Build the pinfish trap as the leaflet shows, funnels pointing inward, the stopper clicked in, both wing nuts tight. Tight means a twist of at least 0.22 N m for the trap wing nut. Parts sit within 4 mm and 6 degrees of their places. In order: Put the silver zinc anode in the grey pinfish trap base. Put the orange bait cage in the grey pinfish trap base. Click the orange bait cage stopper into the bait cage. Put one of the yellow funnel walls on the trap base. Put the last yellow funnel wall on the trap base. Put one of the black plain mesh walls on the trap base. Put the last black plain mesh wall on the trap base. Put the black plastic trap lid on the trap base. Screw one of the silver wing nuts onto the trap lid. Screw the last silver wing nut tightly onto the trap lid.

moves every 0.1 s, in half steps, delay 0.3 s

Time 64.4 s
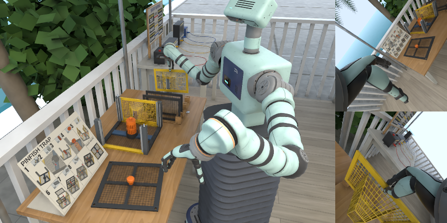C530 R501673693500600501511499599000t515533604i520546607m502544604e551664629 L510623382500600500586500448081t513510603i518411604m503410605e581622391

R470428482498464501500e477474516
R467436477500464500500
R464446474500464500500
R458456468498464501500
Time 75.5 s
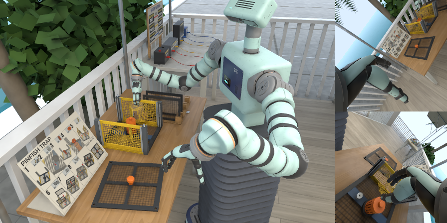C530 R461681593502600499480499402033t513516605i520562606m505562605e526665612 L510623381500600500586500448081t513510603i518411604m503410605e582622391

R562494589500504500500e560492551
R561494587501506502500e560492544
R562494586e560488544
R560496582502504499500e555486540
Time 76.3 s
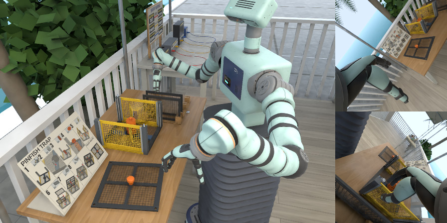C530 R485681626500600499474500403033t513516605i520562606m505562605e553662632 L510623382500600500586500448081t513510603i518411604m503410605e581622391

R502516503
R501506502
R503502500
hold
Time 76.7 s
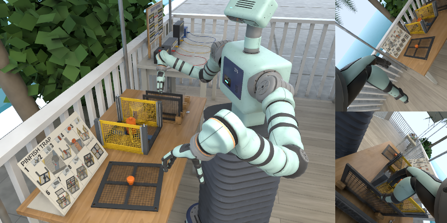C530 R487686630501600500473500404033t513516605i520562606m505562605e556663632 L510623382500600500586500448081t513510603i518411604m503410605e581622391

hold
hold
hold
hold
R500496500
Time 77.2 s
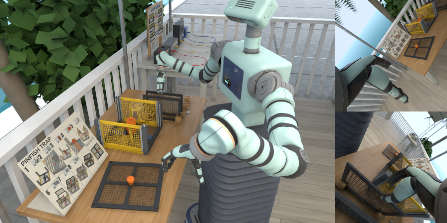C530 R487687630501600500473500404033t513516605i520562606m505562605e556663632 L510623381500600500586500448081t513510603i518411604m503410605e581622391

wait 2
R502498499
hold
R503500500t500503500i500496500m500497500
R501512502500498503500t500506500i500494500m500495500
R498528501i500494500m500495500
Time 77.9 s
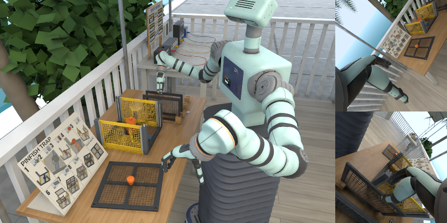C530 R487687630501600500473500404033t513516605i520562606m505562605e556663632 L510623381500600500586500448081t513510603i518411604m503410605e581622391

R500538500t500505500i500493500m500495500
R500540500t500505500i500493500m500495500
R501528502t500504500i500493500m500495500
R503516500t500505500i500493500m500495500e495512482
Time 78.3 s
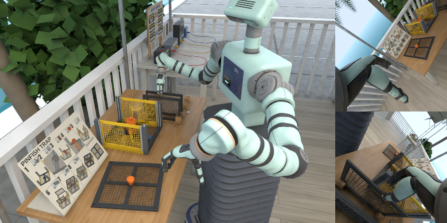C530 R487692630500600500474500403023t513522605i520556606m505557605e555666628 L510623381500600500586500448081t513510603i518411604m503410605e581622391

R503510500t500505500i500493500m500495500e495510486
Rt500505500i500493499m500494500
R501500502t500505500m500494500
Rt500500499i500497499m500494499
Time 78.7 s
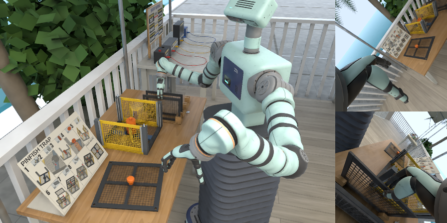C530 R487698630500600500474500403010t513527605i520548606m505551606e554669625 L510623381500600500586500448081t513510603i518411604m503410605e581622391

Rt500506498i499496499m500498499
Rt501518493i497491496m500494496
Rt503528488i496486494m499490494
Rt504530485i496484492m499489493
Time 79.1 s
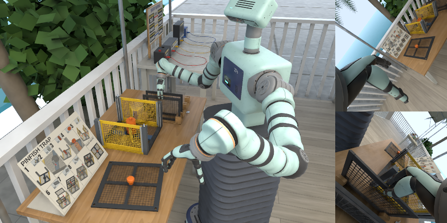C530 R487698630500600500474500403004t513528605i521544606m505545605e554669624 L510623381500600500586500448081t513510603i518411604m503410605e581622391

Rt504529486m499489493
Ri496483492
Ri497483492
Rm503489494
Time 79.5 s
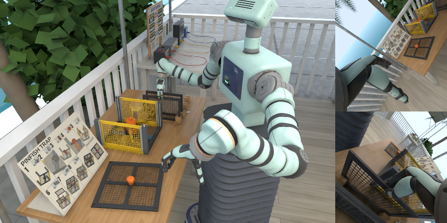C530 R487699630500600500474500403000t513531604i519544606m505544605e554669624 L510623381500600500586500448081t513510603i518411604m503410605e581622391

hold
hold
Rt506528486
hold
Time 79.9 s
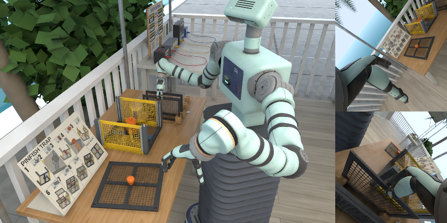C530 R487699630500600500474500403000t512531604i519544606m503544604e554669624 L510623381500600500586500448081t513510603i518411604m503410605e581622391

hold
hold
hold
hold
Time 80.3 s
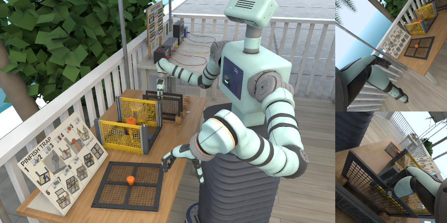C530 R487699630500600500474500403000t513531604i520544606m504544605e554669624 L510623381500600500586500448081t513510603i518411604m503410605e581622391

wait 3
R503474500
R503446500
R503422500
R503402500e503452554
R503390500e500442556
R501388502e496434557
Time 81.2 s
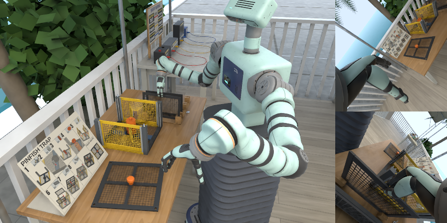C530 R487691630500600500474500404000t513531604i520544606m504544605e556664631 L510623382500600500586500448081t513510603i518411604m503410605e581622391

R501388502e493428553
R496388501498502501500e489426547
R476396500498512501500e475432534
R456412499497522500500e458444520
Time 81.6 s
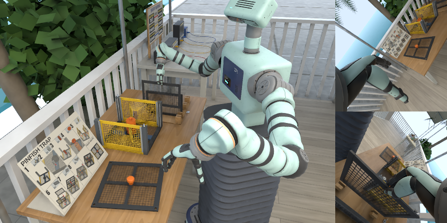C530 R487668630500600501474501403000t513531604i520544606m504544605e555650643 L510623382500600500586500448081t513510603i518411604m503410605e581622391

R436438499497528500500e447468501
R423464498500534500500
R417480497501538502500
R417486497500540503500
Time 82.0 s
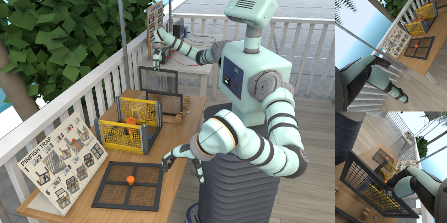C530 R480647630500600500463500407000t513531604i520544606m504544605e546638648 L510623382500600500586500448081t513510603i518411604m503410605e581622391

R419490493500540503500e441504471
R419492488501538502500e440504466
R418494487502538503500e442502465
R416496485502540503500e445500463
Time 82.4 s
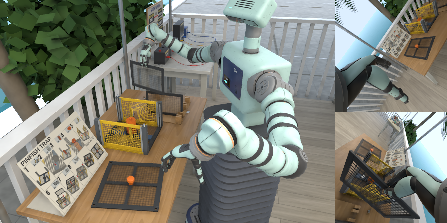C530 R461643629501600499439500421000t513531604i520544606m504544605e533636643 L510623382500600500586500448081t513510603i518411604m503410605e581622391

R417498482500540503500e445498460
R418498484500538503500e444492459
R418498484502538503500e445490456
R417498482502538503500
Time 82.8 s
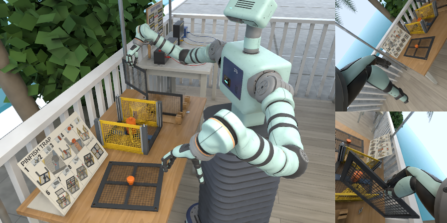C530 R442643626501600499418500442000t513531604i520544606m504544605e521635636 L510623382500600500586500448081t513510603i518411604m503410605e581622391

R421498477501538502500
R423496471501538502500
R430496459502538503500
R439498448502538503500
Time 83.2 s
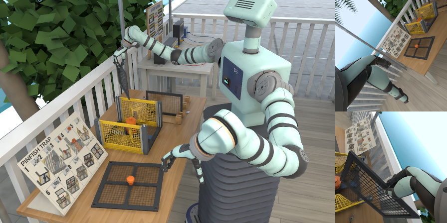C530 R424643623501600499405500468000t513531604i520544606m504544605e508630626 L510623382500600500586500448081t513510603i518411604m503410605e582622391

R456498438502540503500
R477496428501538502500
R497496426501536502500
R512498433501532502500
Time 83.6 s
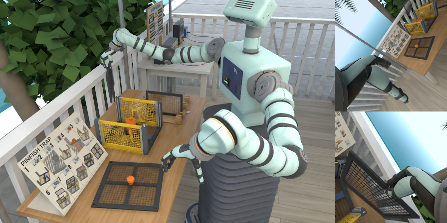C530 R409643614500600499400500496000t513531604i520544606m504544605e499626615 L510623381500600500586500448081t513510603i518411604m503410605e582622391

R514504451501522502500
R511508470500514500500
R505508487
R502506496
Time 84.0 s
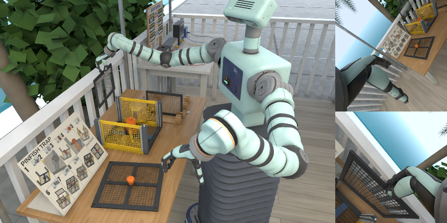C530 R409643598499600500403499523000t513531604i520544606m504544605e497630608 L510623381500600500586500448081t513510603i518411604m503410605e582622391

R503502500
R504498502
hold
hold
